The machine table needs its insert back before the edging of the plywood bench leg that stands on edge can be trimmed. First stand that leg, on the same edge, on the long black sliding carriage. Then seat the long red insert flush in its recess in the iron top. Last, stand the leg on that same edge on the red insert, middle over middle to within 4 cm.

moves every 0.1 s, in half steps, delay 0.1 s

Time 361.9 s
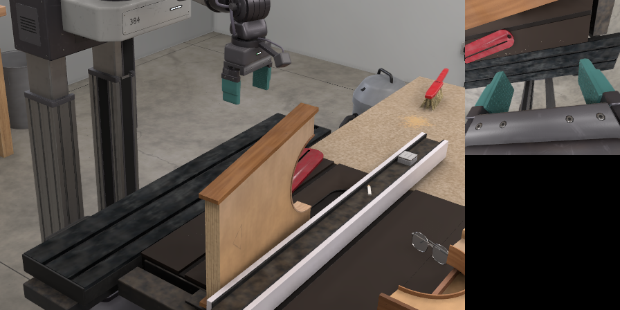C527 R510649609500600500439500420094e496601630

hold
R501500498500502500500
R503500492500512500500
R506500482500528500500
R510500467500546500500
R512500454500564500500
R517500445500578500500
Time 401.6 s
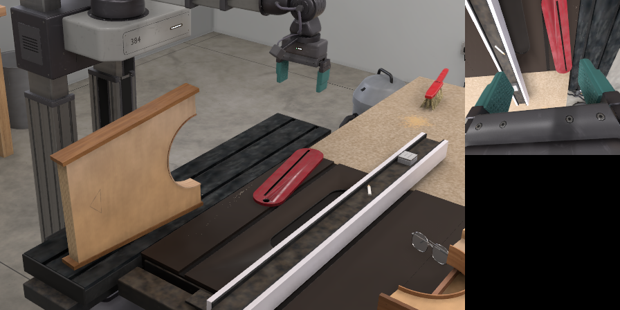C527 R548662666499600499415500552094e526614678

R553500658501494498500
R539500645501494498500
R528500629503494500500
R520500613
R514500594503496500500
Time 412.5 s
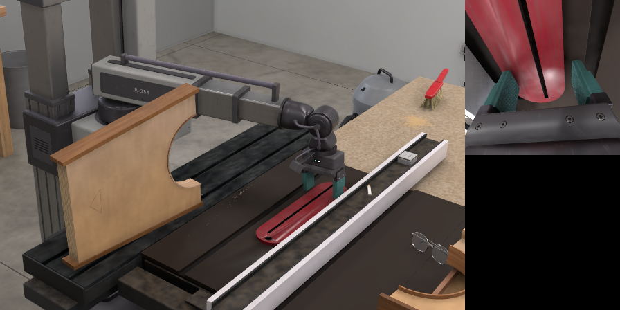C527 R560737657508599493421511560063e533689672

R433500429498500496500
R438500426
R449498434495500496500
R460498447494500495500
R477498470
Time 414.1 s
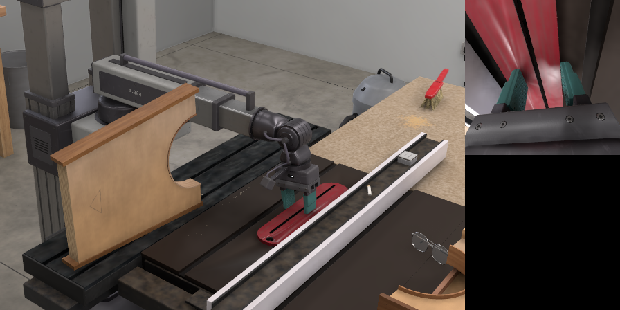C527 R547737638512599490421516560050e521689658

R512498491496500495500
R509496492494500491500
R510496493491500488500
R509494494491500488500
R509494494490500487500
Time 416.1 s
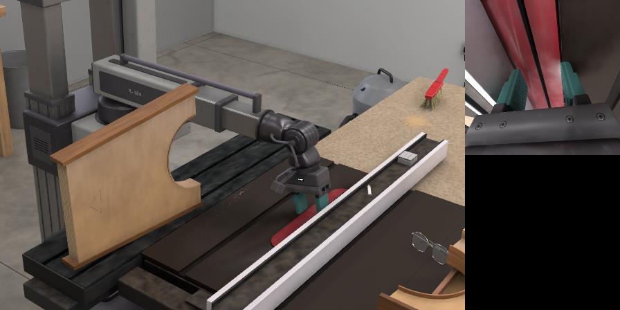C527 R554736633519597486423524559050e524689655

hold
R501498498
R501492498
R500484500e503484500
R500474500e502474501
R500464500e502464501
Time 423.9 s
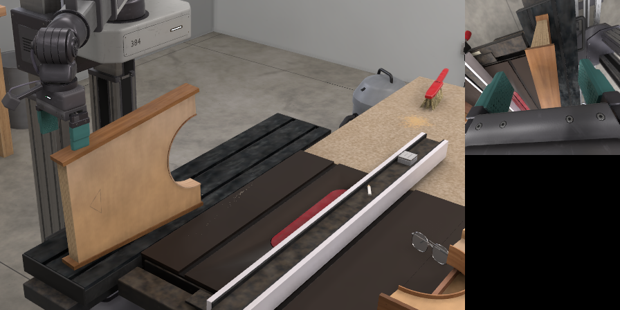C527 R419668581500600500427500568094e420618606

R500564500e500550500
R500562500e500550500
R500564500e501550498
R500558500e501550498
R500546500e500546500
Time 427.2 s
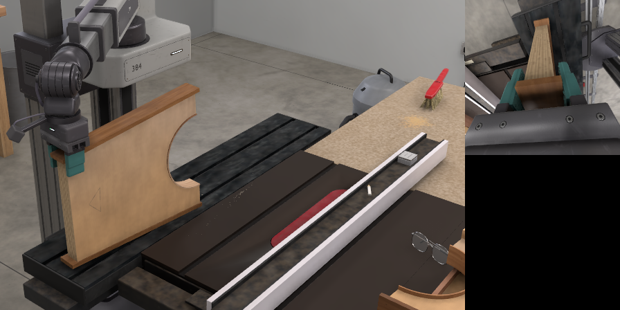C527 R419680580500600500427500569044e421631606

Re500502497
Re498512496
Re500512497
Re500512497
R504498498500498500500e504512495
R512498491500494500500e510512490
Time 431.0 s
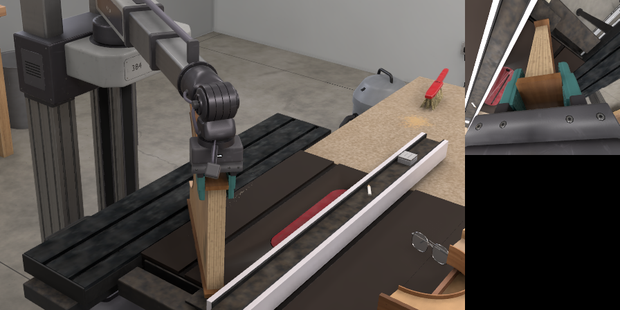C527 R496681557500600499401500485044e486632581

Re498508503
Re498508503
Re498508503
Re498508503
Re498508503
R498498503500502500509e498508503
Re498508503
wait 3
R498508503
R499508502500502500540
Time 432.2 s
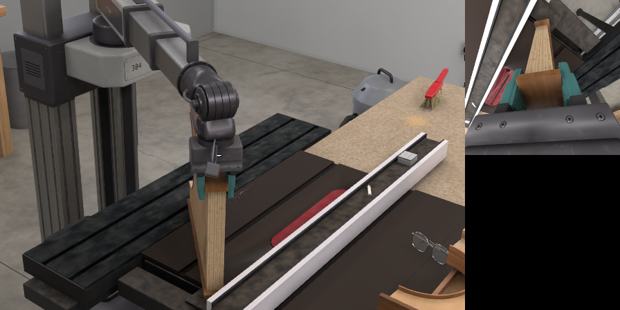C527 R495680557500600499401500485044e486632581

R499506502500502500540
R500500500500500500540
R500500500500500500532
hold
hold
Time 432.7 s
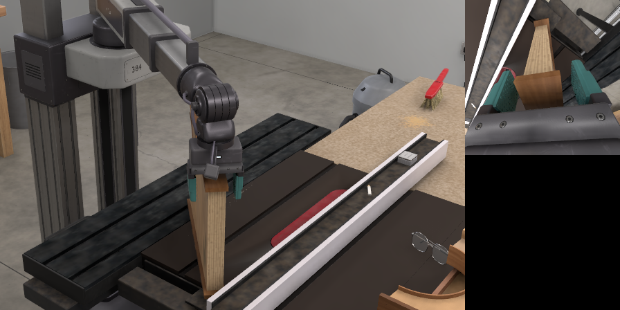C527 R495681558500600499401500486089e486633581

hold
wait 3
R500498500
R500486500e500486500
R500470500e500470500
R500454500e500456500
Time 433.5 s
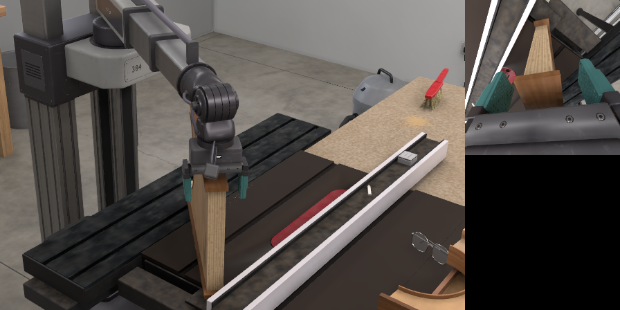C527 R495680557500600499401500486094e486630581

R500450500e500450500
R500456500e500456500
R500472500e500472500
hold
hold
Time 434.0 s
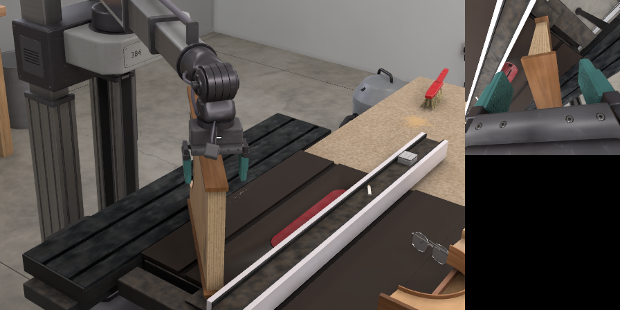C527 R495670558500600499401500486094e486622581

hold
hold
R500500503
R497500518
R495500536
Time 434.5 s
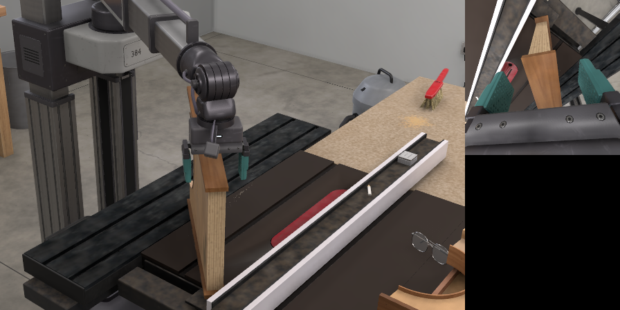C527 R495671558500600499401500486094e486622582

R490500563
R487500583
R485500599
R484500608
R484500611
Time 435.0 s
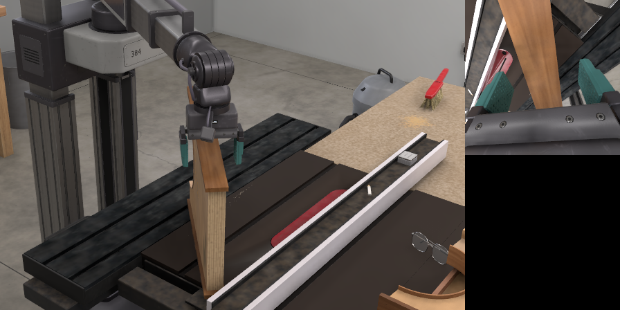C527 R492671581500600499401500486094e482622602

R483500612
R483500612
R484500611
R484500611
R483500612503498500500
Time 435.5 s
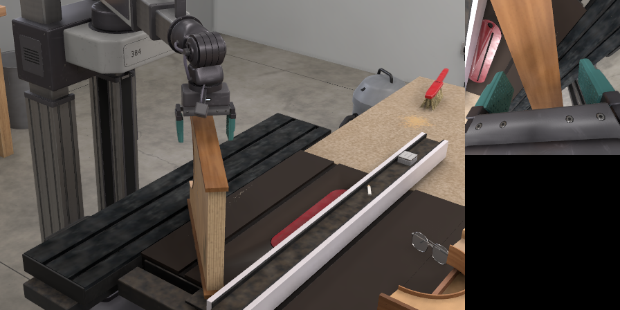C527 R488671605500600499401500486094e477622628

R483500612
R483500612
R484500604
R486500595
R488500576
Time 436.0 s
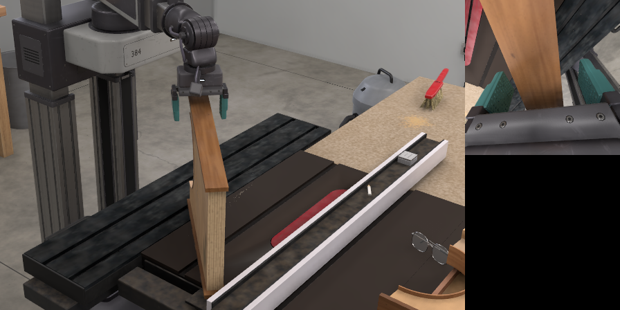C527 R484671631500600499401500485094e471622653

R492500557502500501500
R495500529
R499500512
hold
hold
R501500498500500500460
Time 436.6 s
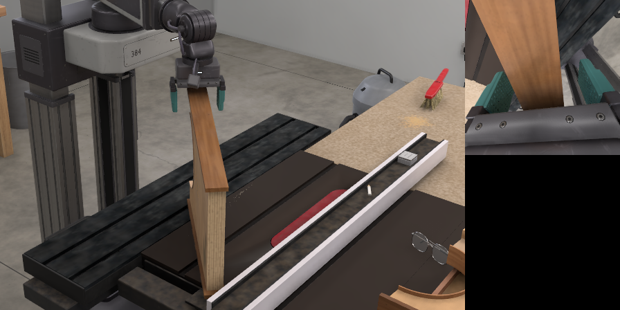C527 R483671639500600500401500485094e470622660

R501500498500500500460
R500500500500500500460
hold
hold
R500500500500500500460
R500500500500500500460
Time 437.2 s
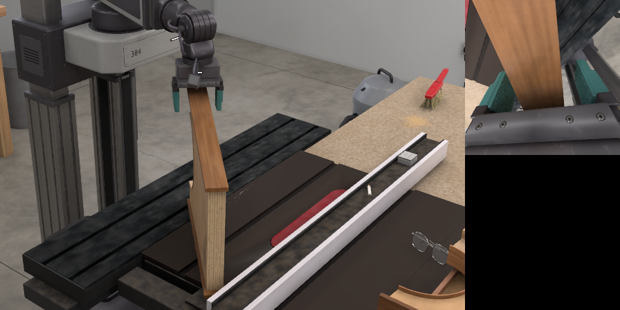C527 R483671638500600500401500485076e470622660

R500500500500500500460
R500500500500500500460
R500500500500500500460
R500500500500500500460
R500500500500500500490
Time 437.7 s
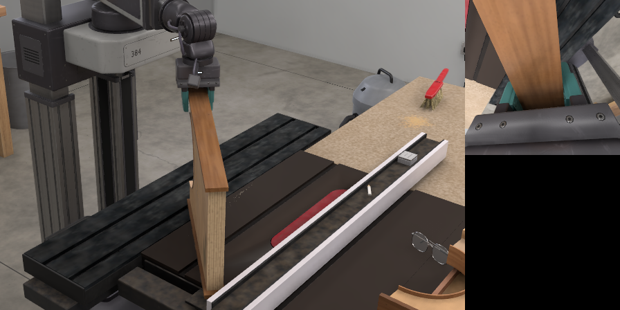C527 R483671638500600500401500485044e470622660

R500500500500500500490
R500500500500500500490
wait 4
R500498500
R500492500e500492500
R500486500e498486499
hold
hold
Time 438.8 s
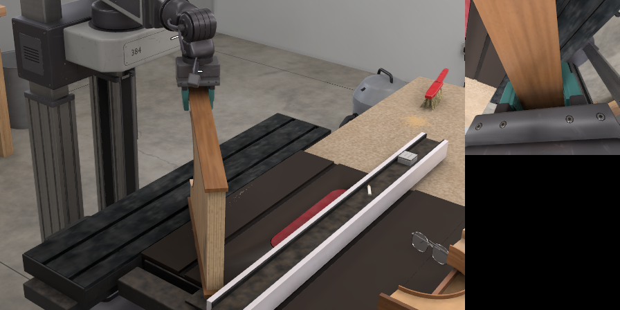C527 R483669638500600501401500486044e470620659

hold
hold
R509498502500502500500
R519498504500506500500
R535500507500512500500
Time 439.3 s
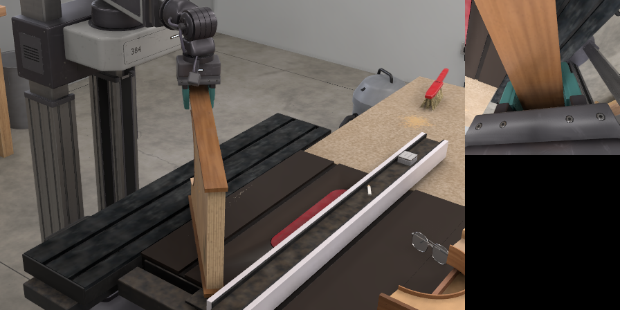C527 R485669638500600501401500488044e471620659

R546500505500514500500
R560500503502520501500
R570492500502522501500
R578492496502524501500
R578494494502524501500
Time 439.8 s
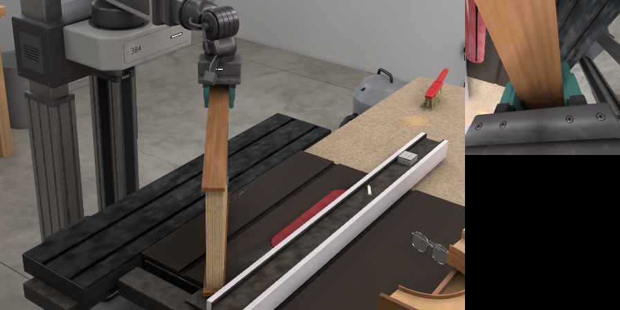C527 R500668639500600502400500506044e483619658

R577498491500524500500
R577498488500526500500e570508480
R578500484500524500500e573508477
R576500480500524500500e571508473
R577500475500524500500e571508469
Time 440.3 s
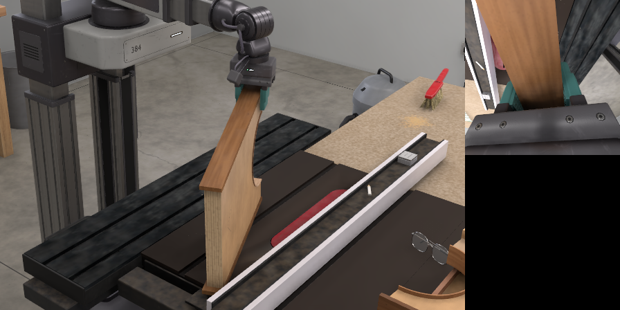C527 R518668637500600501404500528044e500619654

R575498471503524500500e571506466
R571498469502524501500e569508462
R569498465500524500500e567508461
R570500460500524500500e567508458
R567500461501524498500e565508457
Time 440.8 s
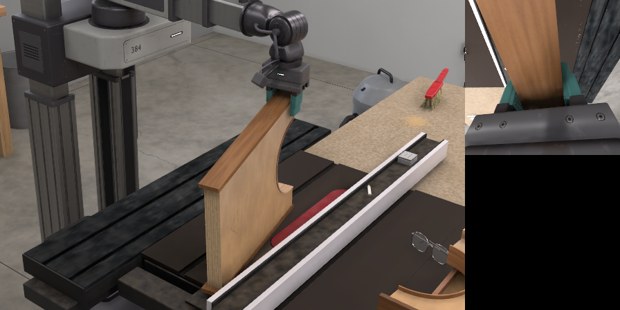C527 R537668628500600501414500551044e517619646

R564498468501522498500e562508464
R559498482501518498500e555506477
R556498502501512498500e552506494
R554498521500508500500e550508513
R553498540e547506531
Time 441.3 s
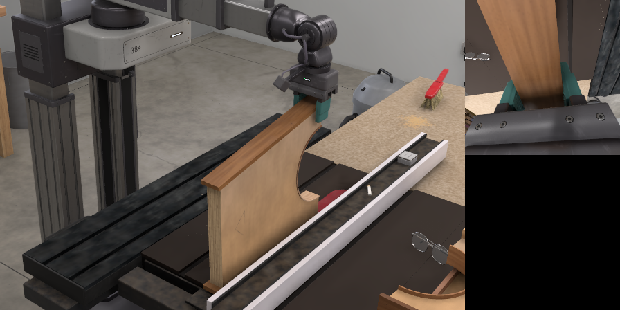C527 R550668626501600501422500562044e530619642

R550496553e545506544
R549496565e541506551
R551498566e542506554
R549498565e542508554
R549498565e541508551
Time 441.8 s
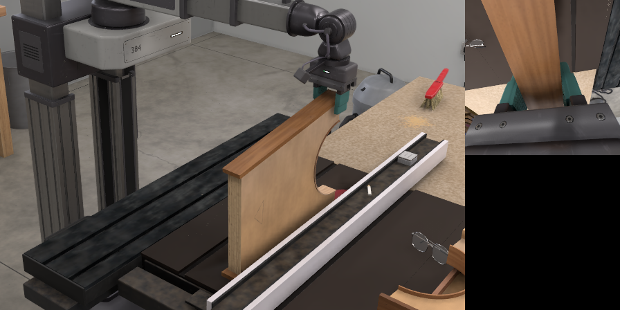C527 R561668639501600501422500563044e540619652

R549498565e542508554
R549500565e543508553
R549500565e543508553
R549500565e543508553
R544498558e539506547
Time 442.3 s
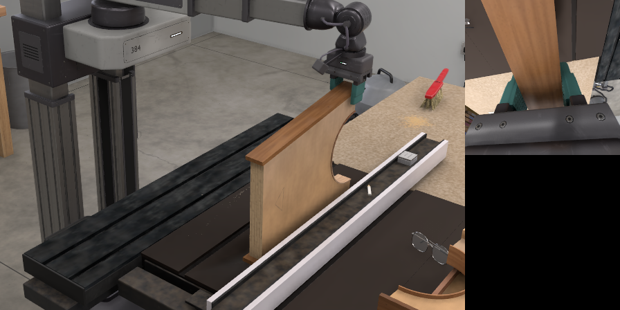C527 R574668655501600501422500563044e550619664

R538500549e534506541
R529506537e527508531
R521498528
Re514506515
R515500516e509504512
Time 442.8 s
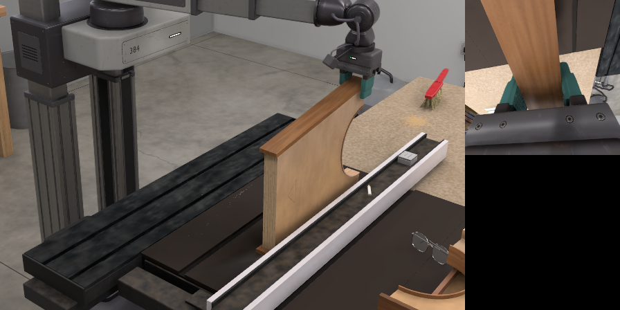C527 R578668660501600501422500562044e555619670

R508508513e505508506
R506500512
Re504506505
R510500510e507504508
Re505508506
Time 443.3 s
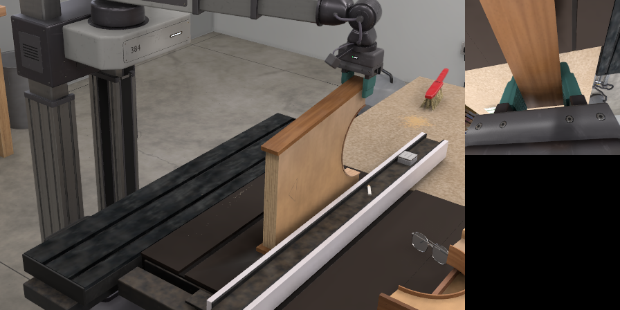C527 R579668661501600501421500562044e555619671

R505500506499502502509
R502500501
R500500500498502503500
R502500501
R500498500499500502500
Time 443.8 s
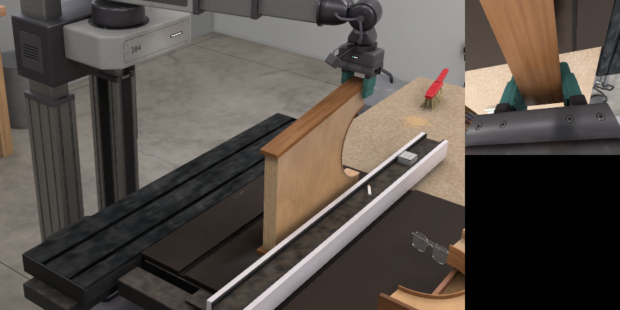C527 R579668661500600500422500562044e556619671

R498506499e500506500
R498506499500500500540
R498506499500500500540
R500500500500500500540
R500500500500500500532
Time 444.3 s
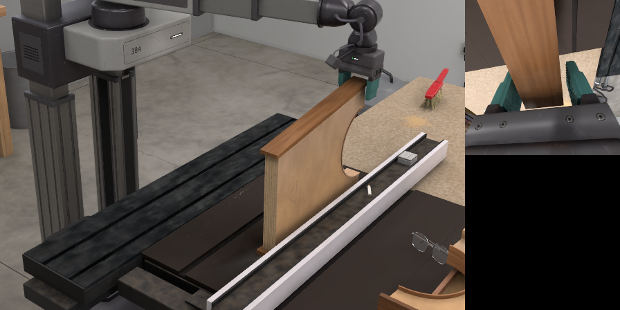C527 R579669661500600500421500562076e556620671

hold
hold
hold
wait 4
R500500500
R500492500e500492500
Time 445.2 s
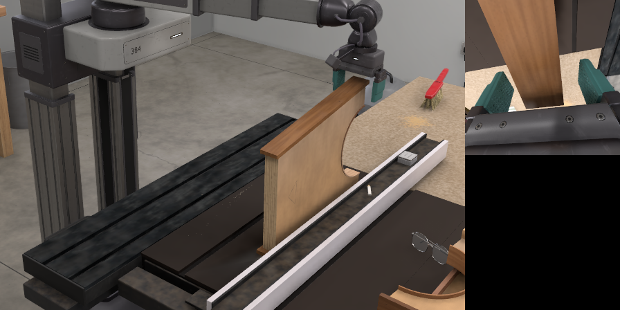C527 R579669661500600500421500562094e556620670

R500476500e500476500
R500458500e500460500
R500442500e500450500
R500434500e500448500
R500436500e500450500
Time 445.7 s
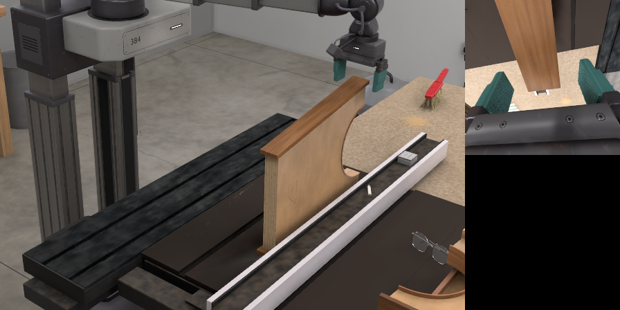C527 R579660661500600500421500562094e556611670

R500438500e500450500
R500436500e500450500
R500442500e500450500
R500454500e500454500
R500472500e500472500
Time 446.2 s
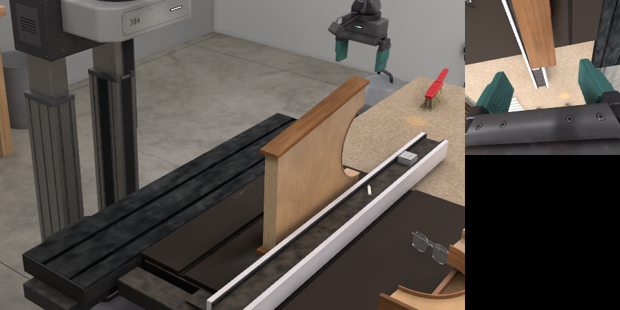C527 R579647661500600500421500562094e556599670

hold
R500502500
hold
hold
hold
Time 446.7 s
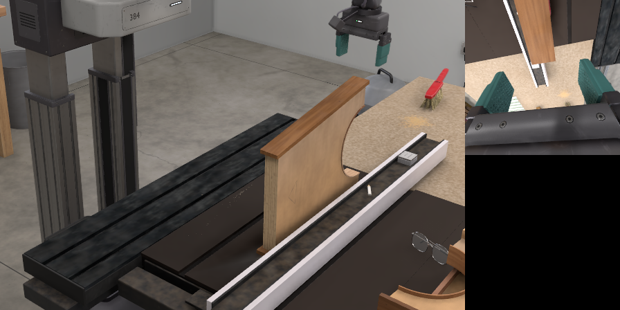C527 R579646661500600500421500562094e556598671

hold
hold
hold
hold
hold
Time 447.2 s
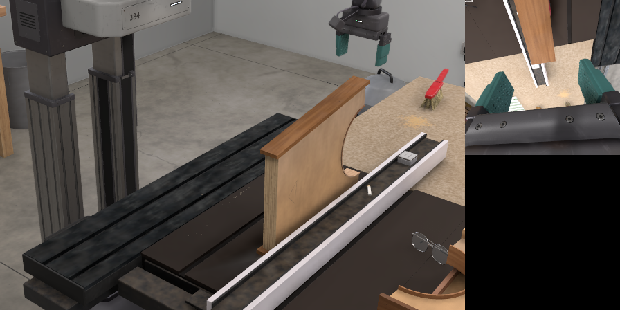C527 R579646661500600500421500562094e556598670

hold
hold
hold
hold
hold
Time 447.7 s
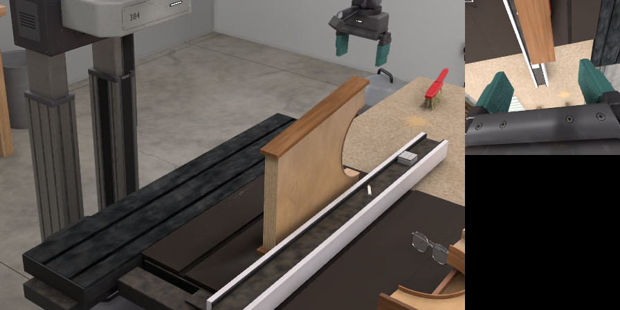C527 R579646661500600500421500562094e556598670

done
